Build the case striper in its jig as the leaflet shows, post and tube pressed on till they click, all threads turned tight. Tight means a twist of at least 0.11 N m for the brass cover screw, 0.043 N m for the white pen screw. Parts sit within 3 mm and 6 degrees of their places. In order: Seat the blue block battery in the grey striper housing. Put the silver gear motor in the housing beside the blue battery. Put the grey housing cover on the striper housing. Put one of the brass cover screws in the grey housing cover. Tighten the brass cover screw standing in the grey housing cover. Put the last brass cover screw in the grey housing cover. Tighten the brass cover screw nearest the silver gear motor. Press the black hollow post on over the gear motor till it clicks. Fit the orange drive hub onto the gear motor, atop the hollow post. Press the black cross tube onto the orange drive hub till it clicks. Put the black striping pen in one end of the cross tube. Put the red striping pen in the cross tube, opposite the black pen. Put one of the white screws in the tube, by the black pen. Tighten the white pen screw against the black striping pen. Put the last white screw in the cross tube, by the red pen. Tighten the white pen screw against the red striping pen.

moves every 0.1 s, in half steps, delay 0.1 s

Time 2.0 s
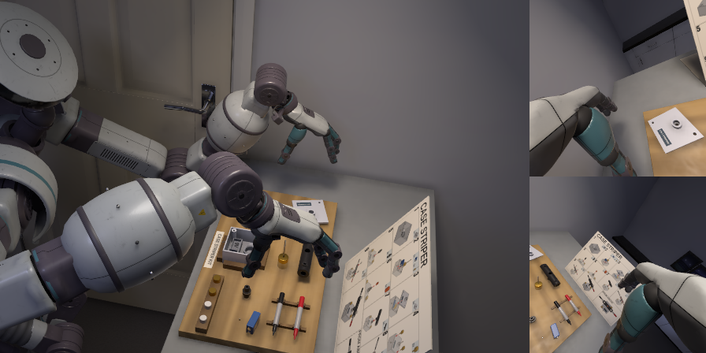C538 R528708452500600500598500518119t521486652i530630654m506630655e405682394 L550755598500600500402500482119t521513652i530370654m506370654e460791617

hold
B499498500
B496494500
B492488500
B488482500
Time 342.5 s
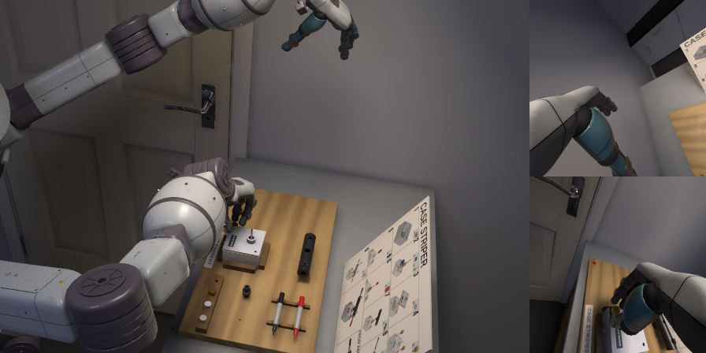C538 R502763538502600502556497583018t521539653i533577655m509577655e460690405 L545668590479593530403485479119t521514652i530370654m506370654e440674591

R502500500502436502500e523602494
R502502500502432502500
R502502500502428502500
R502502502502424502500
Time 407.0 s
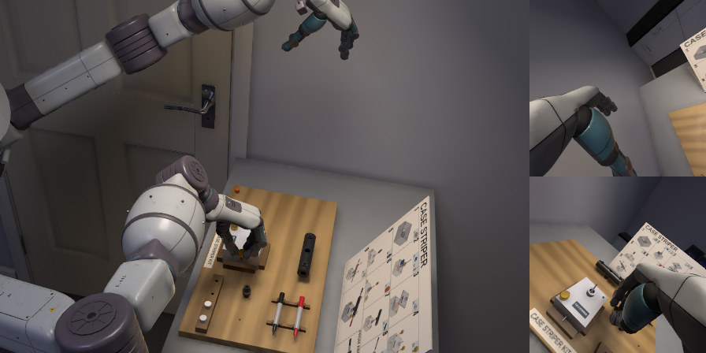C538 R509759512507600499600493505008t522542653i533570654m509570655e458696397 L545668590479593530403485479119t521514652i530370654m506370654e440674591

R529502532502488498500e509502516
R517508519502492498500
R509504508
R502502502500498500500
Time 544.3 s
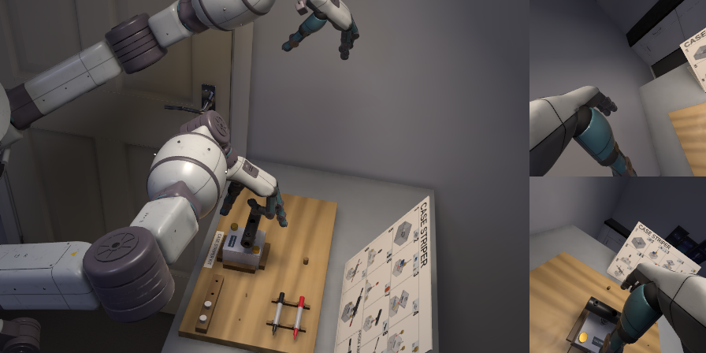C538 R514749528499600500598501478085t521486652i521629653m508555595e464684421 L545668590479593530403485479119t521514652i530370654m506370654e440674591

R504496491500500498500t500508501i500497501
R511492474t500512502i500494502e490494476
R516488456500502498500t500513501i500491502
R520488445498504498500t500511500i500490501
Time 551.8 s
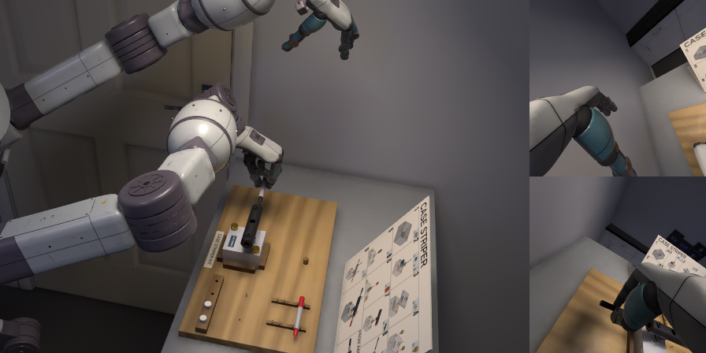C538 R520754566505600499595495470000t521545653i524571655m509556578e469688462 L545668590479593530403485479119t521514652i530370654m506370654e440674591

R499504486496506501500
R499502484
R498500479498502500500
R496500475
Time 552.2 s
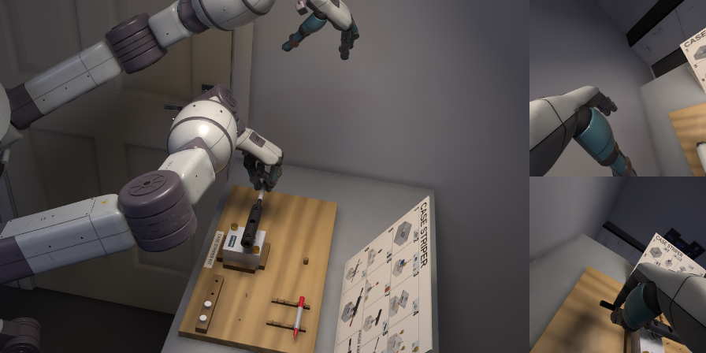C538 R520755564504600497595495468000t521545653i524571655m509556578e469688462 L545668590479593530403485479119t521514652i530370654m506370654e440674591

R494500475
R494500475e498492475
R496500475t503515495e498492477
R496500475e498494475
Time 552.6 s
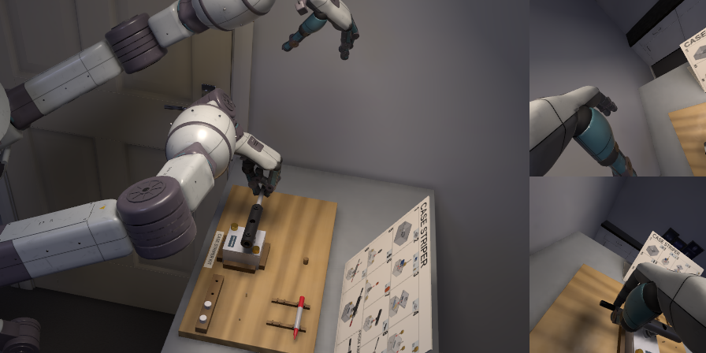C538 R519755558504600496594495467000t521545653i524571655m509556578e469687457 L545668590479593530403485479119t521514652i530370654m506370654e440674591

R496500475
R496500477
R496500479
R496498479
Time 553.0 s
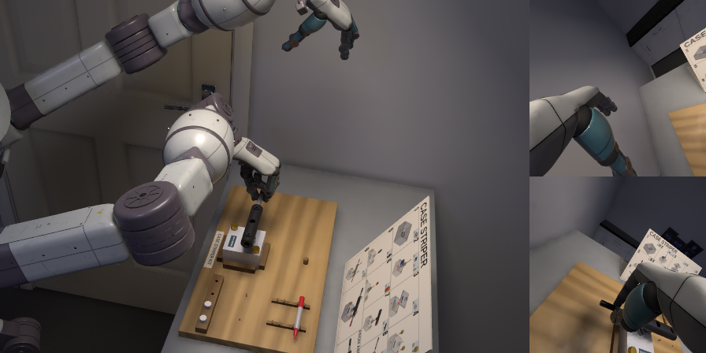C538 R518755553505600496594495467000t521545653i524571655m509556578e469686452 L545668590479593530403485479119t521514652i530370654m506370654e440674591

R495500481
R497500483
R498500487
R498500489
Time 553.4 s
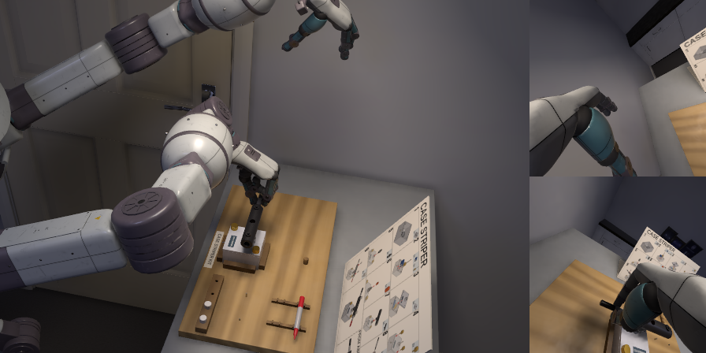C538 R517755549505600496594495467000t521545653i524571655m509556578e469686448 L545668590479593530403485479119t521514652i530370654m506370654e440674591

hold
hold
hold
hold
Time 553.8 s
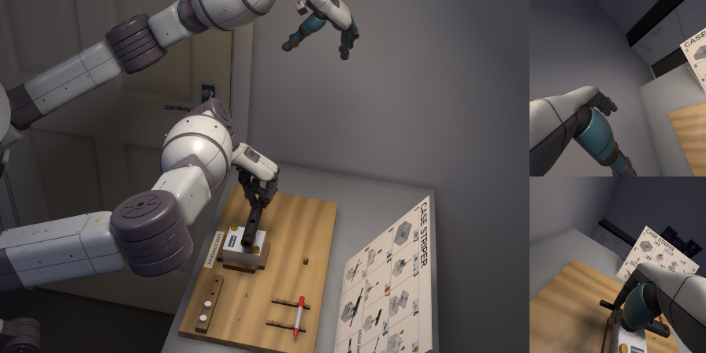C538 R517755548504600496594495467000t522545653i525571655m509556578e469686447 L545668590479593530403485479119t521514652i530370654m506370654e440674591

Rt501508498i501492498
Rt499500500i500499500
Rt500499500i500501500
hold
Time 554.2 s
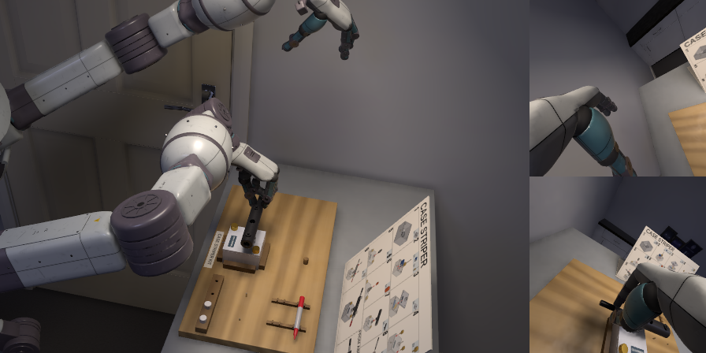C538 R517755548504600496594495467000t521544653i524572655m509556578e469686447 L545668590479593530403485479119t521514652i530370654m506370654e440674591

Rt500500499
Rt500499500i500501500
Rt500495500i499505500m500500501
Rt500492500i499508499m500500502
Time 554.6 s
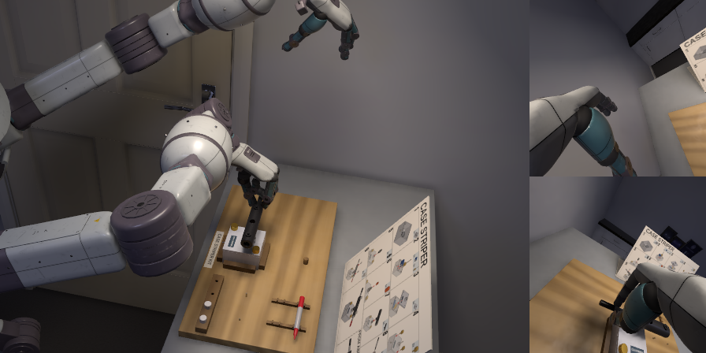C538 R517755548504600496594495467002t522542653i524574655m509556578e469686447 L545668590479593530403485479119t521514652i530370654m506370654e440674591

R502500500t500494500i499506499m500498509
Ri499502500m500499506
R500492500m500499508
R500476498m500500506e492480497
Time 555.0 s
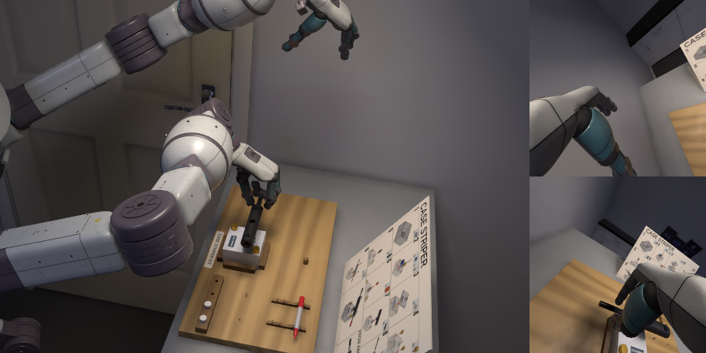C538 R517755548504600496594495467011t521536653i523580655m509554585e469686447 L545668590479593530403485479119t521514652i530370654m506370654e440674591

R504464491m500500506e492478490
R508460481t500501500e491480480
R512468466m500500502
R519476449
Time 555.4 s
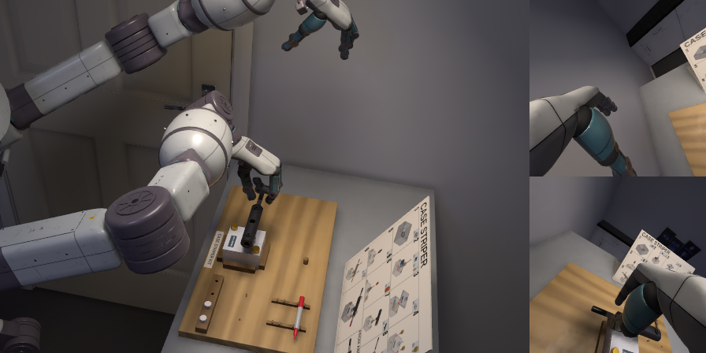C538 R518748546505600496594495468010t521536653i523580655m509554592e468683445 L545668590479593530403485479119t521514652i530370654m506370654e440674591

R526488434500498500500
R530500422e491504427
R534514415e490510423
R534526413e490518423
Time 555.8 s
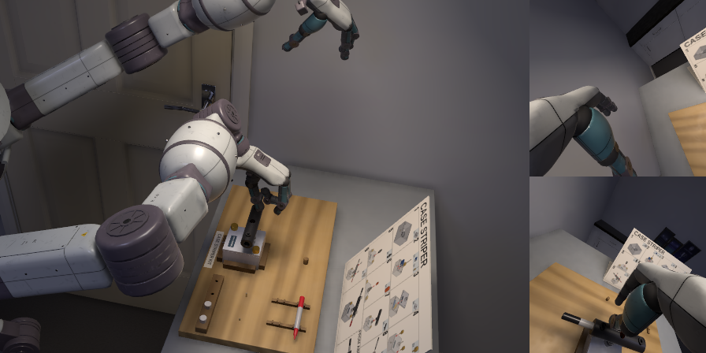C538 R523747532505600496595495468010t522537653i523580655m509554593e466683433 L545668590479593530403485479119t521514652i530370654m506370654e440674591

R534536413502498500500e490526423
R534542415e488528423
R534542413e487528428
R532544414e486530432
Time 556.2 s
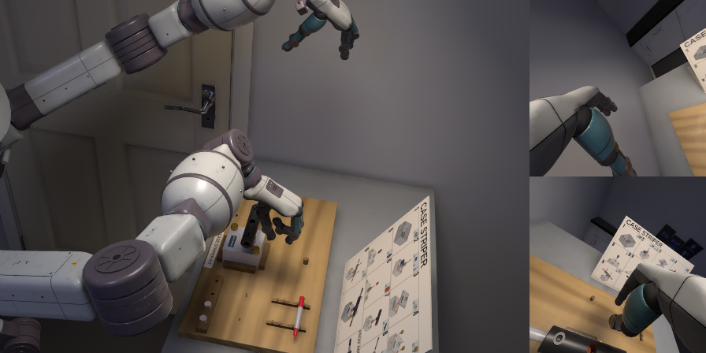C538 R531754514505600497595495469010t522537653i523580655m509554593e464687417 L545668590479593530403485479119t521514652i530370654m506370654e440674591

R531542416e484530434
R533540419500498500500e483530438
R530538424e482526444
R527536430e482520452
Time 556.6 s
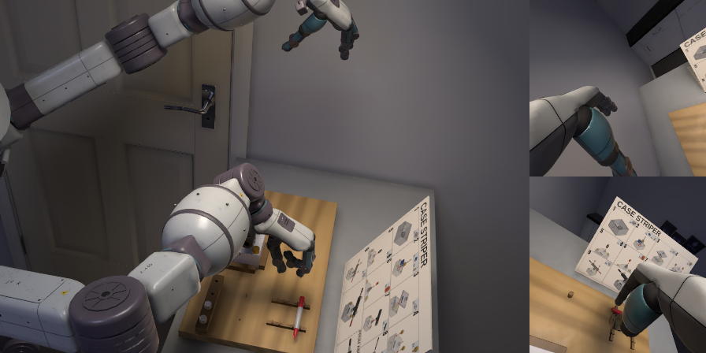C538 R537762497504600497595495470010t522537653i523580655m509554593e461694404 L545668590479593530403485479119t521514652i530370654m506370654e440674591

R523532439
R522526447
R515522460
R508512479
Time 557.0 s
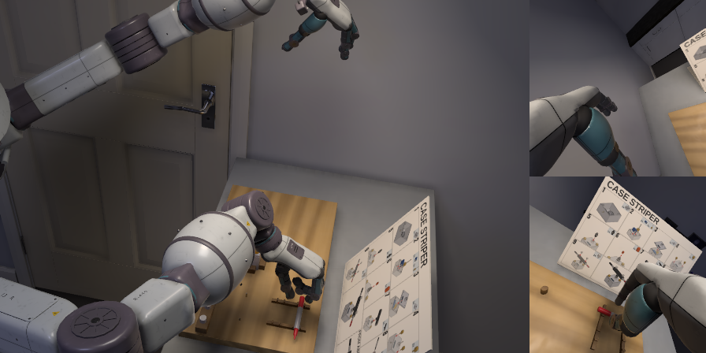C538 R542769484504600497595495470010t521537653i523580655m509554593e458698395 L545668590479593530403485479119t521514652i530370654m506370654e440674591

hold
hold
hold
hold
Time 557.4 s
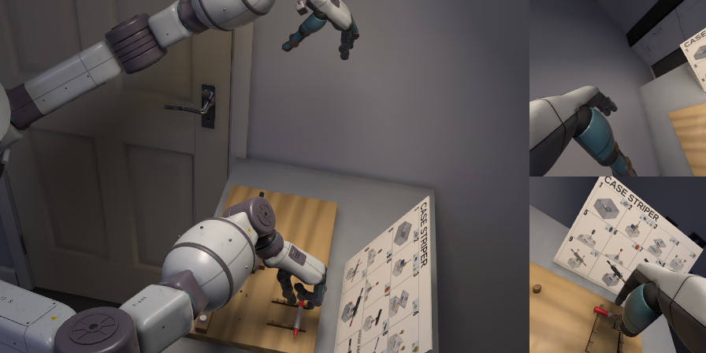C538 R542770483505600497595495470010t521537653i523580655m509554593e457699393 L545668590479593530403485479119t521514652i530370654m506370654e440674591

R500512500502498498500
R500524500
R498532500e502508500
R500528502
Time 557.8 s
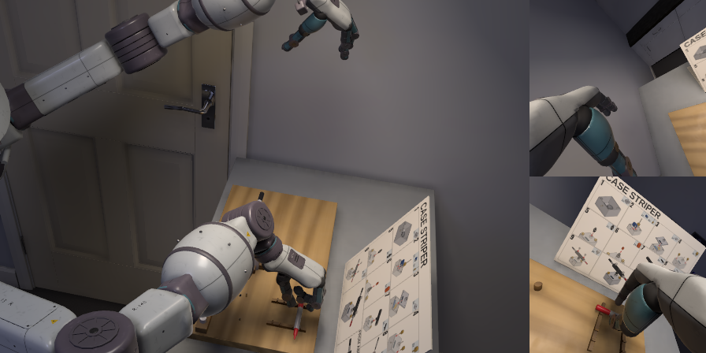C538 R542773483505600498596494471010t521537653i523580655m509554593e457701392 L545668590479593530403485479119t521514652i530370654m506370654e440674591

R500524502
R500518500
R498510500
hold
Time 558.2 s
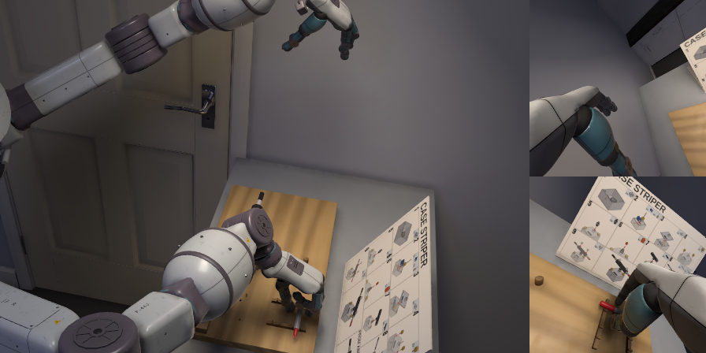C538 R542777483505600498596495471010t521537653i523580655m509554593e457702393 L545668590479593530403485479119t521514652i530370654m506370654e440674591

R500500500
hold
Rt500501500i500498500
Rt500504500i501495500
hold
Rt500504500i501495500
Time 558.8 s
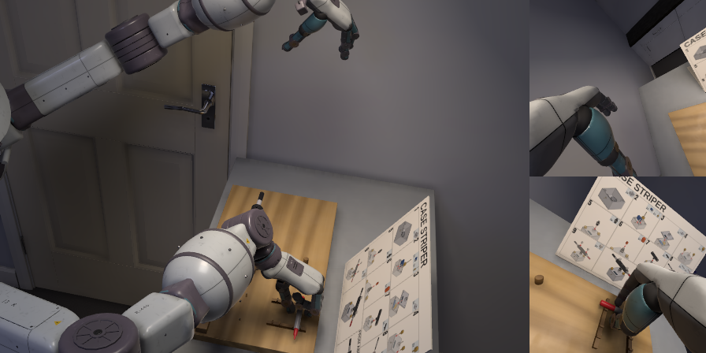C538 R542778483505600498596494471006t522539653i524576655m509554593e457702393 L545668590479593530403485479119t521514652i530370654m506370654e440674591

Rt500503500i501495500
Rt499503500i500495500
Rt499504500i500495500
Rt500502499i500497499
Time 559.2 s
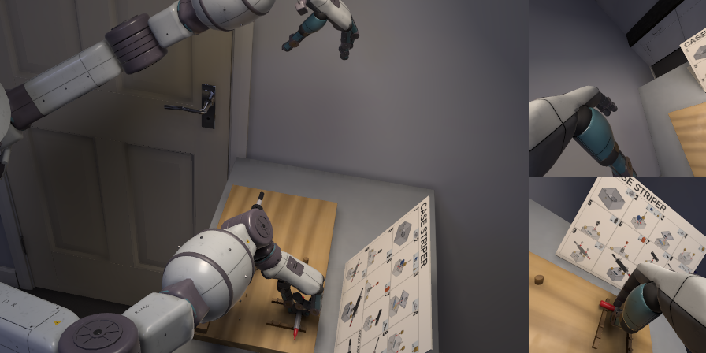C538 R542778483505600498596494471000t521542653i524572655m509554593e457702393 L545668590479593530403485479119t521514652i530370654m506370654e440674591

Rt501507498i501492497m500500497
Rt502513495i503486494m500499496
Rt502515495i503485494m500500496
R496490499500492500500t502515495m500500496
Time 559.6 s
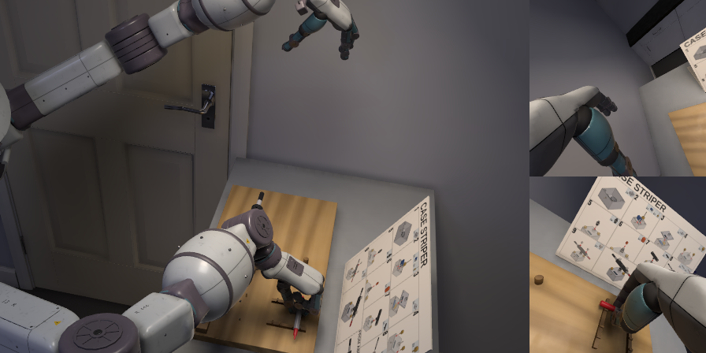C538 R542778483505600498596494471000t521543652i525570654m509553589e457702393 L545668590479593530403485479119t521514652i530370654m506370654e440674591

R492478501500484502500i502485495m500500496
R487472502500470502500m500500496
R481474503498456502500m500500496e473492460
R475476502497438504500e465496449
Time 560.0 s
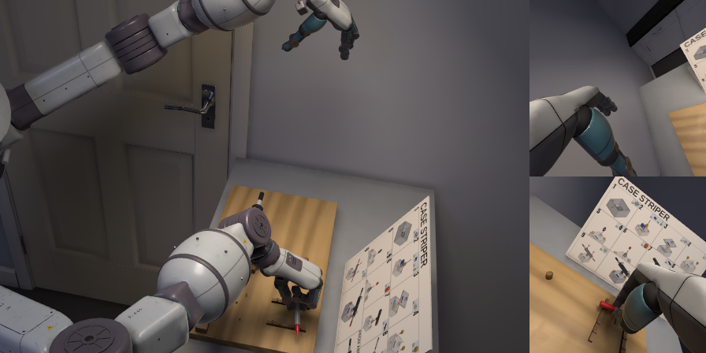C538 R540774483505600498599495486000t521544652i525570655m509554584e455702389 L545668590479593530403485479119t521514652i530370654m506370654e440674591

R471474503499426506500m500500496e460504442
R469476503499420506500e461500448
R469478503499420504500e465498457
R471478505501422504500m500502498e472498466
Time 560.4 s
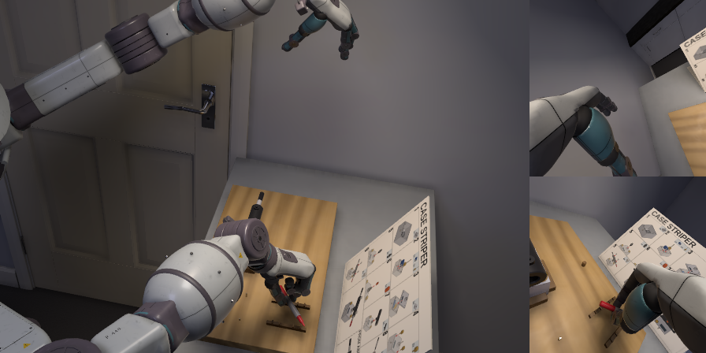C538 R534769484503600498593498537000t521544652i525570655m509554580e448701380 L545668590479593530403485479119t521514652i530370654m506370654e440674591

R473478505501426506500
R473480505501426506500
R473480503501426506500e499516494
R471484503503426507500e506518501
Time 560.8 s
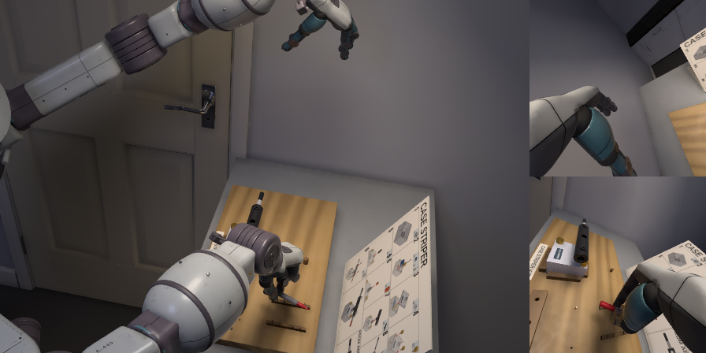C538 R528764485501600498562500579000t521544652i525570655m509556578e445703375 L545668590479593530403485479119t521514652i530370654m506370654e440674591

R471480505503426505500e514522511
R468482506501418506500e526532523
R464482508501410506500e540532540
R464480510503404507500e544524551
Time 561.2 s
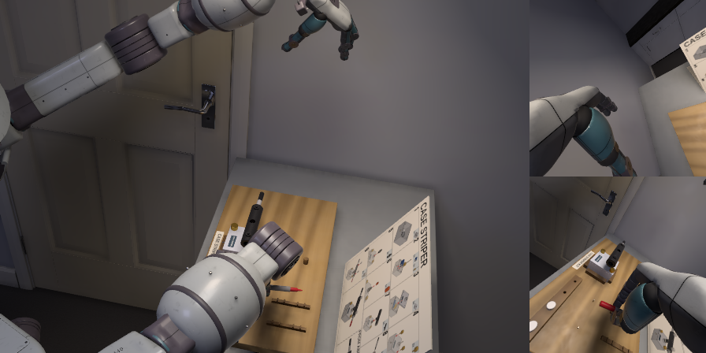C538 R522760486500600500511501599000t521544652i525570655m509556578e447707376 L545668590479593530403485479119t521514652i530370654m506370654e440675591

R462482507503402507500e548516562
R464480508501404506500e547510567
R464482508501410506500e544504569
R466484506501416506500e540498568
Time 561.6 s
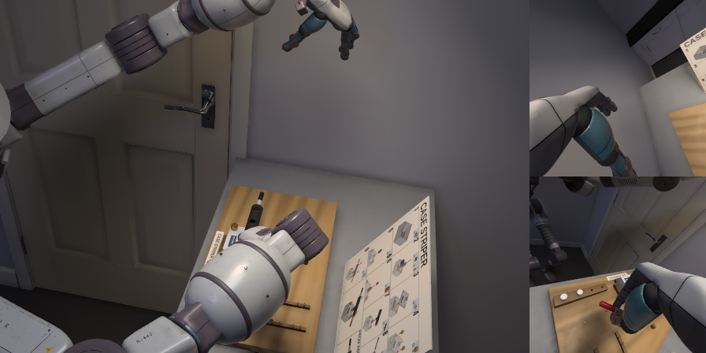C538 R514756488498600501447498585000t521544652i525570655m509556578e455711387 L545668590479593530403485479119t521514652i530370654m506370654e440674591

R471488505501422506500e537502566
R475490506501432506500e528502556
R477496506499442504500e524500549 Le503504496
R481500505500454502500e520502538
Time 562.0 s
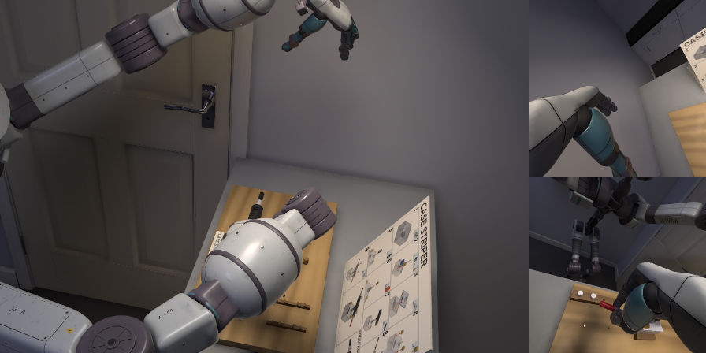C538 R508754489495600502412494548000t521544652i525570655m509556578e462711399 L545668590479593530403485479119t521514652i530370654m506370654e440674591

R486510501500466502500e513504527
R494504501500480502500e507502516
hold
hold
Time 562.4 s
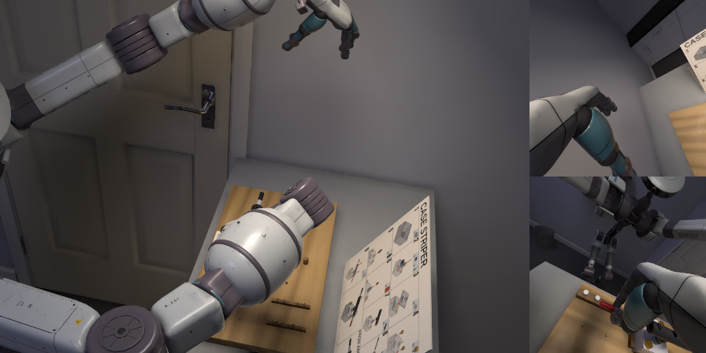C538 R506755489494600501404494528000t521544652i525570655m509556578e465711404 L545668590479593530403485479119t521514652i530370654m506370654e440674591

hold
hold
hold
R501500504502504500500
R504500511504506501500
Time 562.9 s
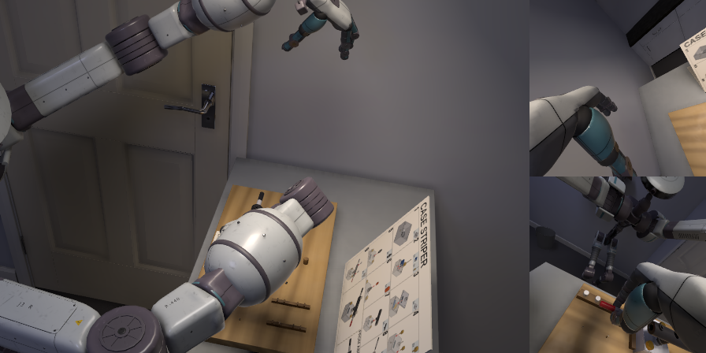C538 R506755489494600501404494528000t521544652i525570655m509556578e465712404 L545668590479593530403485479119t521514652i530370654m506370654e440675590

R504500513504508501500
R503500515504506499500
R503502519t503515496
R504502523502502500500
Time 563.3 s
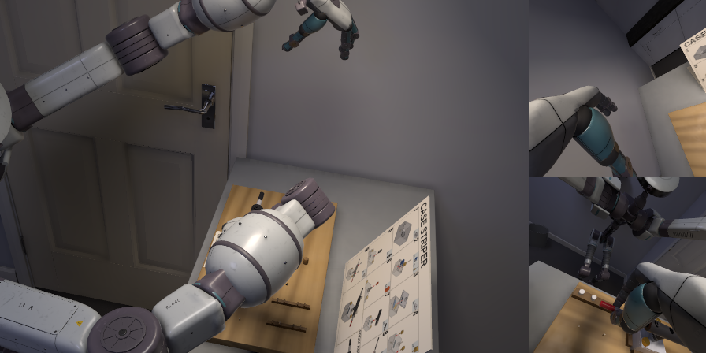C538 R506755492494600504406493532000t521544652i525570655m509556578e465713404 L545668590479593530403485479119t521514652i530370654m506370654e440675590

R505502527e508494522
R505500527
R505498527
R504500525
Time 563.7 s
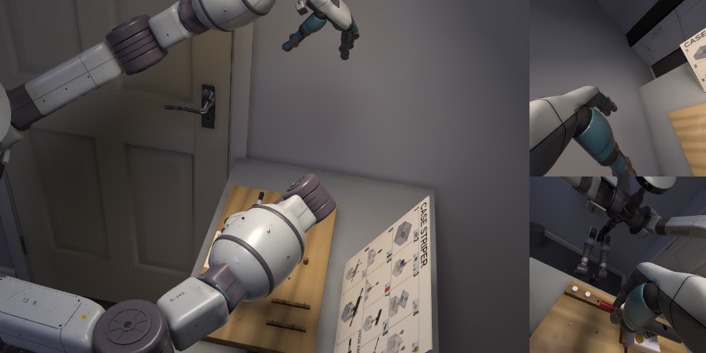C538 R507755497493600504406492533000t522544653i525570655m509556578e467712408 L545668590479593530403485479119t521514652i530370654m506370654e440674591

R506500523
R504502523
R504500523
R504500521
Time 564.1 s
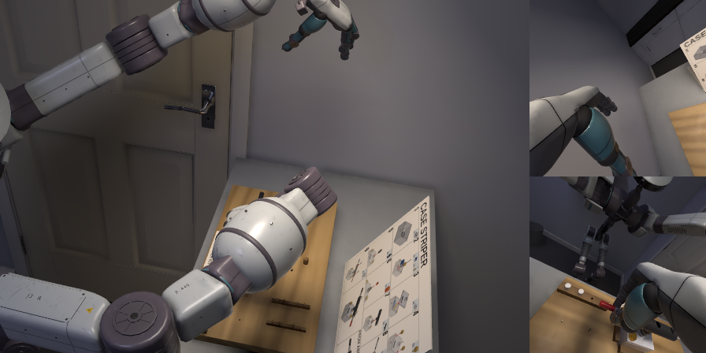C538 R508755502493600504406492533000t522544653i525570655m509556578e468712413 L545668590479593530403485479119t521514652i530370654m506370654e440675591

R505500519
R503500517
R501500514e504494513
R502500511e501490508
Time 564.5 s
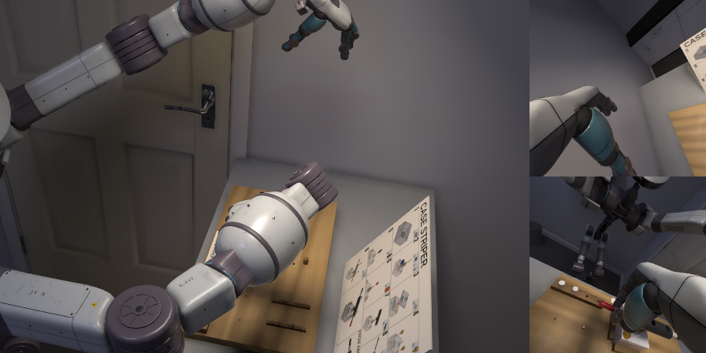C538 R509755506493600504406492533000t522544653i525570655m509556578e470713416 L545668590479593530403485479119t521514652i530370654m506370654e440675591

R501500506e501496504
hold
hold
hold
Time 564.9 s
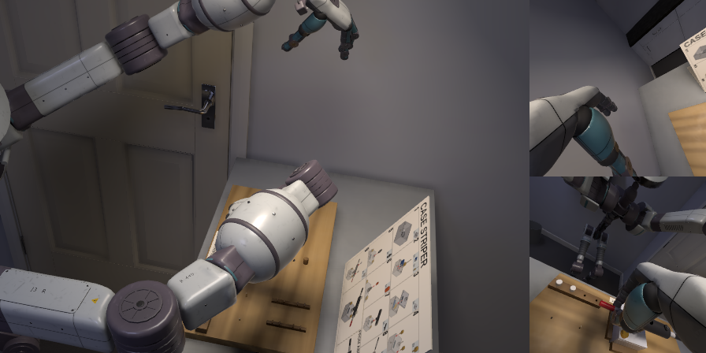C538 R509755507493600504406492533000t522543653i525569655m509556578e470712417 L545668590479593530403485479119t521514652i530370654m506370654e440675591

hold
Rt502511496i501489496
Rt501504499i501496499
Rt500499500i500501500
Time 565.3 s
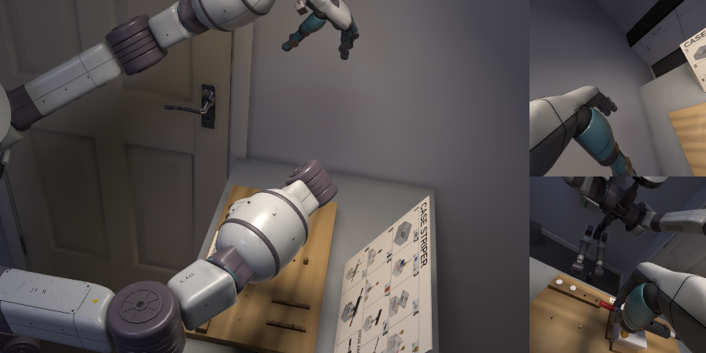C538 R509755507493600504406492533000t522543653i524570655m509556578e470712417 L545668590479593530403485479119t521514652i530370654m506370654e440675591

hold
Ri500501500
Rt500499500i500501500
Rt500497500i500503500
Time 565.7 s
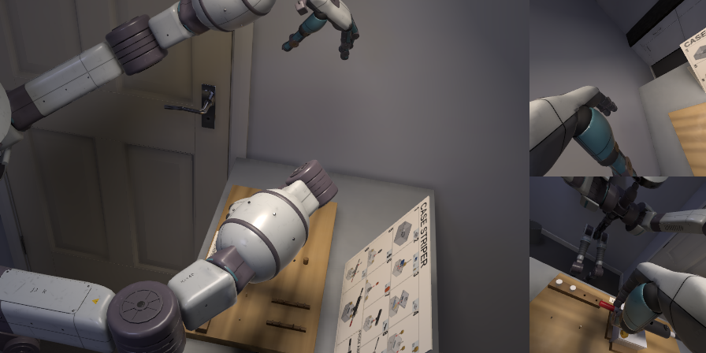C538 R509755507493600504406492533002t522542653i525572655m509556578e470712417 L545668590479593530403485479119t521514652i530370654m506370654e440675591

Rt500494500i499507500m500498503
Rt500496500i499506500m500500505
Rt500499500m500499510
R500498500
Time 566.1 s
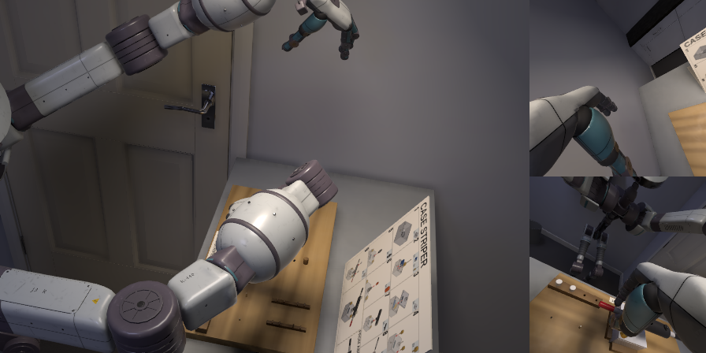C538 R509755507493600504406492533009t522537653i524578655m509555583e470712417 L545668590479593530403485479119t521514652i530370654m506370654e440675591

R500490500498500498500m500501505
R500480500m500500503
R498470500495500493500m500500503
R498468500494502491500
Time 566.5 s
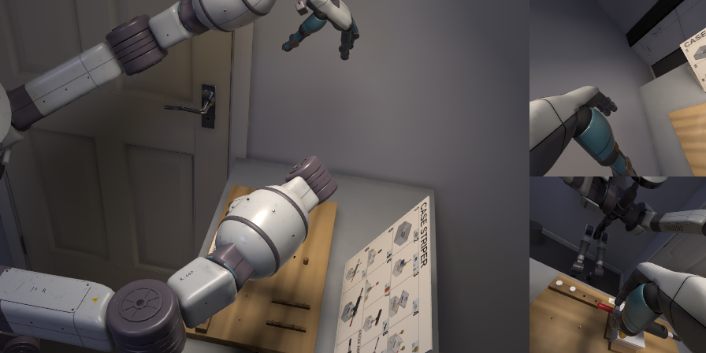C538 R509752507495600504406494533009t522537653i524579655m509555590e470711418 L545668590479593530403485479119t521514652i530370654m506370654e440675591

R498478502m500500502
R500492500498500498500
hold
R502502500
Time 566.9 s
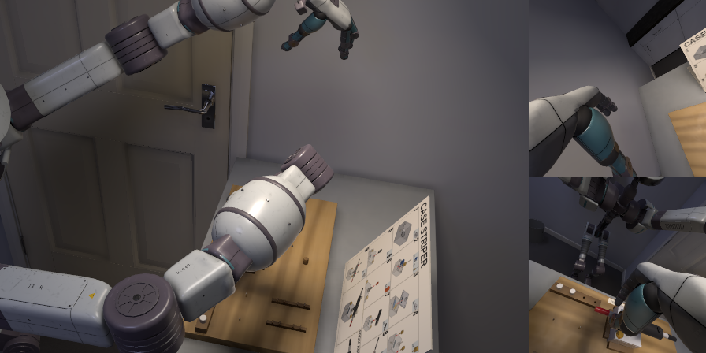C538 R509749507499600501406499534008t522537653i524578655m509554593e469708418 L545668590479593530403485479119t521514652i530370654m506370654e440675591

hold
hold
R498496500
R500496500
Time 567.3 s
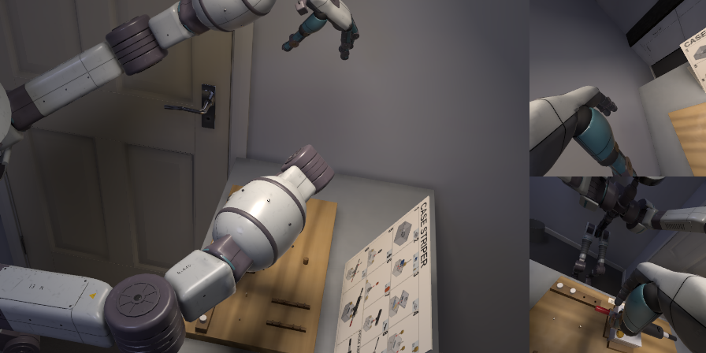C538 R509749507499600501406499534008t522537653i524578655m509554593e469708418 L545668590479593530403485479119t521514652i530370654m506370654e440675591

hold
hold
R500500500
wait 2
Rt499495501i500508501m499500505
Rt499479503i499524503m499502523
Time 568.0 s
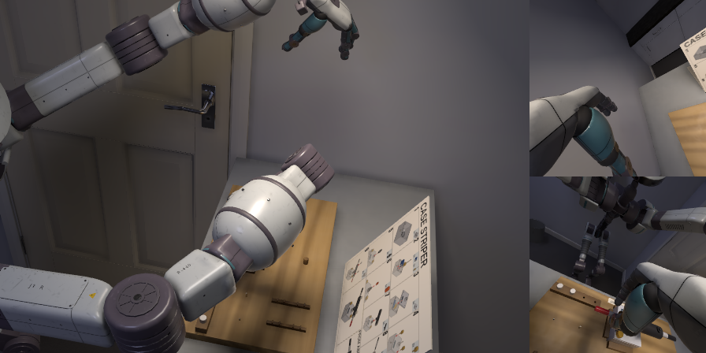C538 R509748507499600501406499534008t522537653i524578655m509554593e469708418 L545668590479593530403485479119t521514652i530370654m506370654e440675591

Rt499462502i502537501m498527550
Rt501460498i506538497m500566553
Rt501470496i507527496m502564533
Ri508514497m503544509
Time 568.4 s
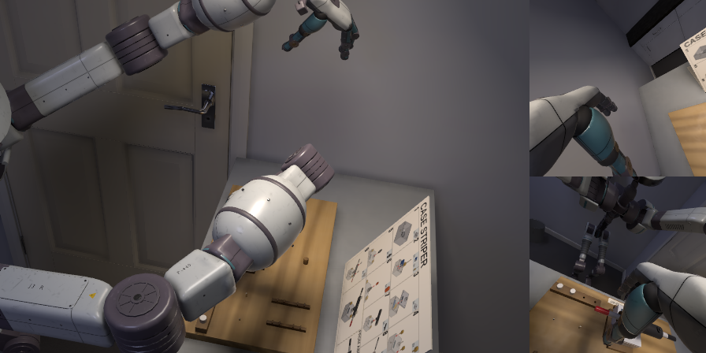C538 R509748507499600501406499534077t521502656i526616657m506583646e469708418 L545668590479593530403485479119t521514652i530370654m506370654e440675591

Rt500493498m501520500
hold
hold
hold
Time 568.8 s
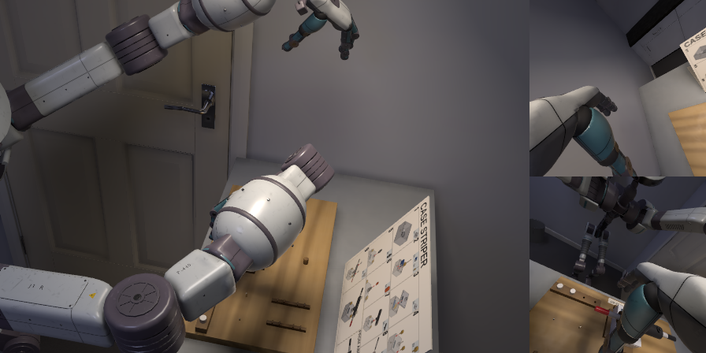C538 R509748507499600501406499534119t522486652i534630654m509629655e469708418 L545668590479593530403485479119t521514652i530370654m506370654e440675591

hold
R493498493500526498500t500507502i500495501m500498500e486492463
R488496486500554498500t500511502i500491501m500494500e473490426
R484494475500574498500t500513501i500489501m500491500e459492399
R481496472502580498500t500511500i500490500m500490500e451494391
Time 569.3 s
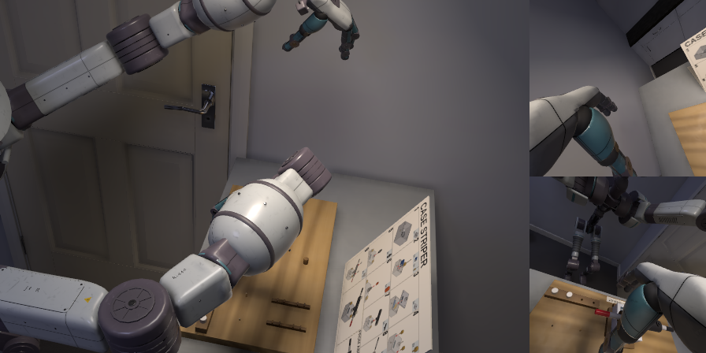C538 R508748506500600500413500550113t522492653i534624655m509628655e467706411 L545668590479593530403485479119t521514652i530370654m506370654e440674591

R481492472503588496500t500509500i500490500m500489500e436486381
R479494472505596497500t500509500i500490500m500489500e428482381
R477492471505598497500t500510500i500490500m500489500e423484386
R477490471505596497500t500511500i500490500m500490500e421478398
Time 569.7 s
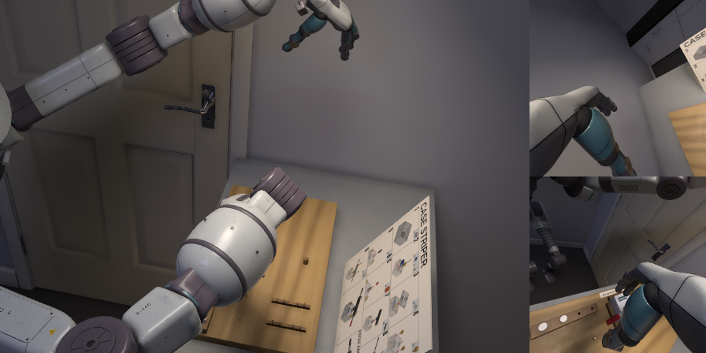C538 R505747501502600499458502591086t522506654i534610655m509614655e456704389 L545668590479593530403485479119t521514652i530370654m506370654e440675590

R476496473507590497500t500510500i500490500m500490500e424474415
R480498474507584497500t500509500i500489500m500489500e431470433
R484500477505578497500t500508500i500489500m500489500
R484500479505576497500t500508500i500489500m500489500
